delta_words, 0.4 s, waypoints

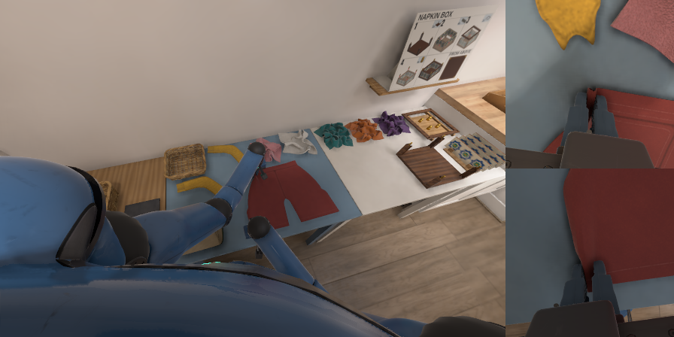R 8 820 221, -6 97 22, 96 -1 27, 11. L 9 820 523, -3 99 13, 96 0 26, 9. Base. Camera 1617, 0 83 56, 100 0 0

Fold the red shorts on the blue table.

R down 2 tipnear 1 close 6 L down 2 tipaway 0 close 5 B500500500
